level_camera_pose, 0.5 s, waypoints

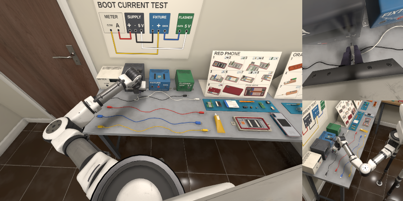R -87 546 558, 1 90 44, 100 1 -4, 11. Camera 596, 0 76 66, 100 0 0
R478637390501590544600501496011

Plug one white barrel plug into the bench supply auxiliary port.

R480637392501590544600500497000
